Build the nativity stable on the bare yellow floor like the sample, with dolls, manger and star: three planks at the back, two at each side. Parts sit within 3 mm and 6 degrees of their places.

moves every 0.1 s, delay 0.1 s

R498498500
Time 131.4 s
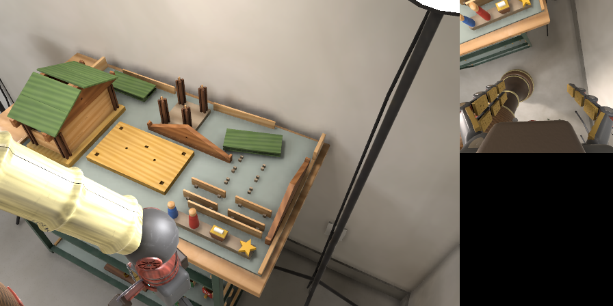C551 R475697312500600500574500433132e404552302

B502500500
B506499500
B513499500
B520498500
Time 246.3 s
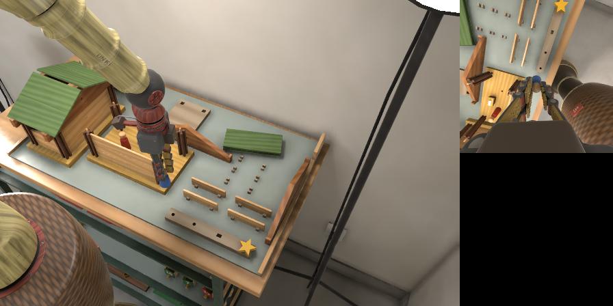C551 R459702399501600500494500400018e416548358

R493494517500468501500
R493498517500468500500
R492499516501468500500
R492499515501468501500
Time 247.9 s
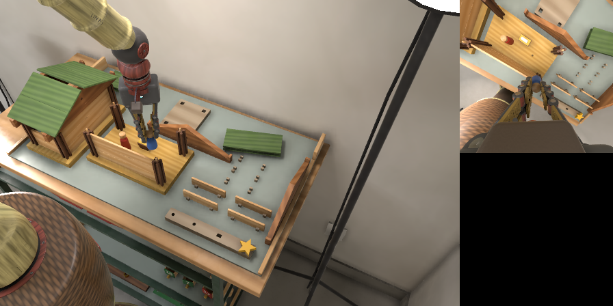C551 R447700429500600500598500520018e412550371

R493504516500468500500
R493510516500469500500
R493522515501470500500
R493534514501471501500
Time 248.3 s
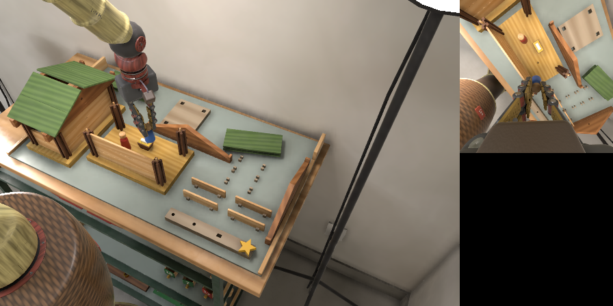C551 R444702436501600500579500561018e412553377

R494543512501475501500
R495545510501480500500
R496543505501485500500
R497536503501490499500
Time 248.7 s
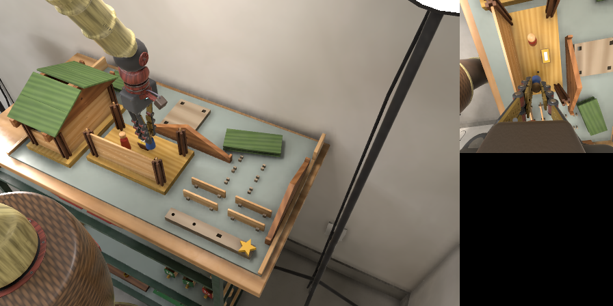C551 R442719442500600500552500585018e416563389

R498525500501495500500
R499514499
R500506498
hold
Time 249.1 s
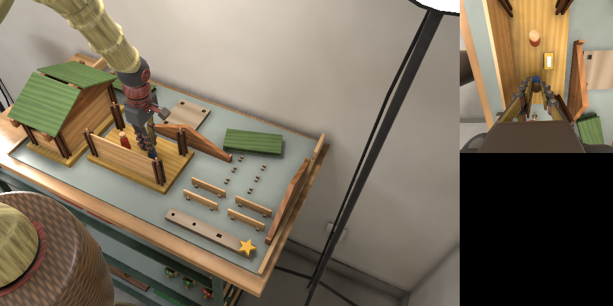C551 R441730443500600500544500590018e419571396

hold
hold
hold
R502499499501500499500
R503501499
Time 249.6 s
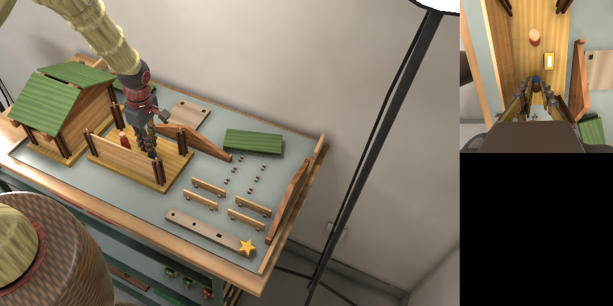C551 R441731443500600501544500590018e419571396

hold
R501500499
hold
hold
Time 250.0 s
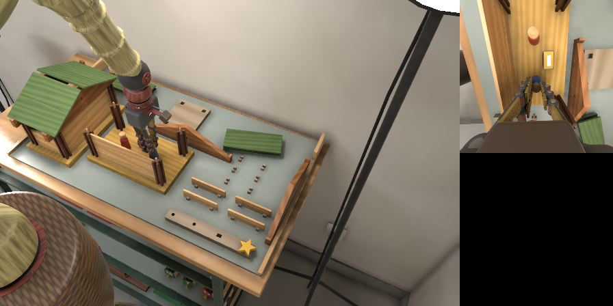C551 R442732443501600501544499590018e419572396

hold
hold
hold
R500498498
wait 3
R499499498501500500500
R499500498
R499501498501500500500
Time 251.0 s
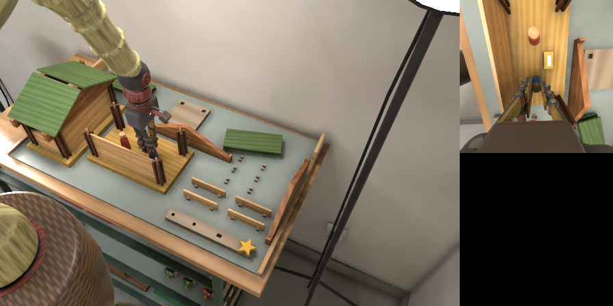C551 R441732443501600502544498590018e419572396

R500501498
R500502498
R500503499
R500504499
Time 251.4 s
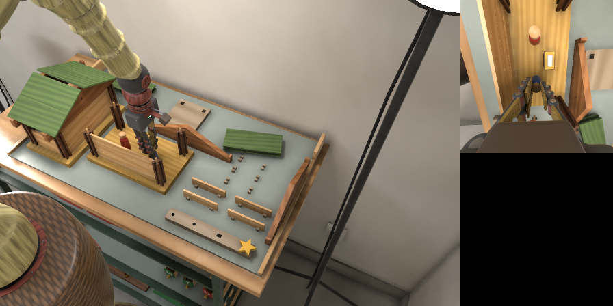C551 R441734443501600502544498590018e419572396

R500505498
R500504498
hold
R500498498
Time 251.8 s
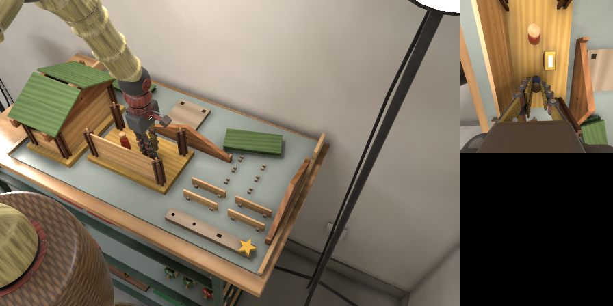C551 R441736443501600502544498590018e420574397

hold
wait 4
R500498499500500500520
hold
hold
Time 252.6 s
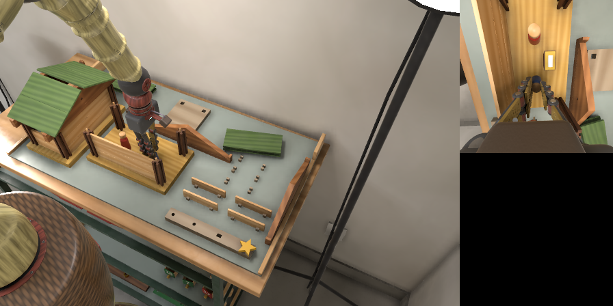C551 R441736443501600502544497590018e420574397

hold
hold
hold
R500499498
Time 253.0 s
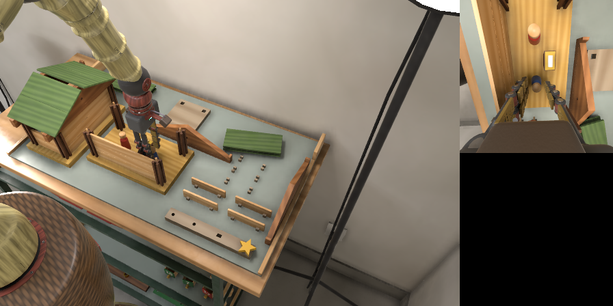C551 R441736443501600502544498590039e420574397

hold
hold
R500498499
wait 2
R500494498
R500487498
R503474497
R507463495
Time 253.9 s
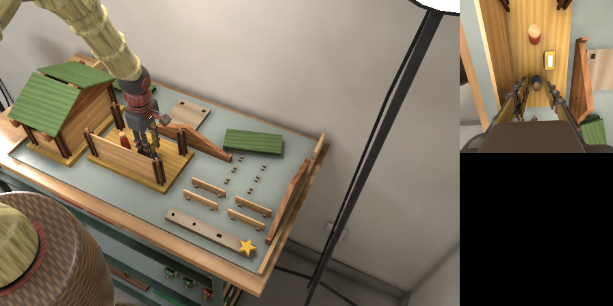C551 R441734443501600502544498590039e419572396

R516459490
R526465484
R538477478
R546489474
